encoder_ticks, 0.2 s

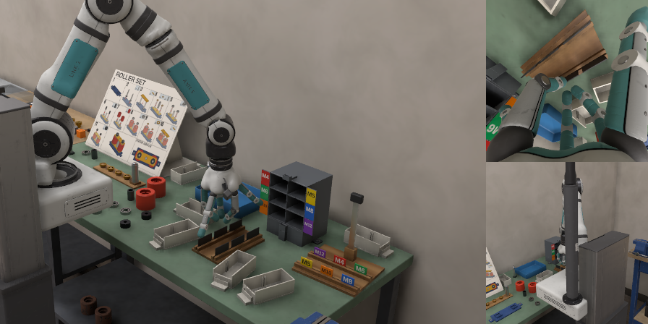R joints 37 20 127 5 30 -130, 410 -246 80, 7 0 -100, 1 100 0, 13, tips 0 -15 147, 110 -35 132, 9 12 147, -9 12 147, -110 -35 132. Torso joints 710. Base. Camera -656 -1261 852, 69 61 -38, 68 -73 4
2463,2272,3490,2101,2393,569,13,0,-15,147,110,-35,132,9,12,147,-9,12,147,-110,-35,132,710,0,0,2048

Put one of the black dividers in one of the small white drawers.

2459,2285,3490,2102,2379,571,14,0,-15,147,114,-37,128,9,12,147,-9,12,147,-114,-37,128,710,0,0,2048
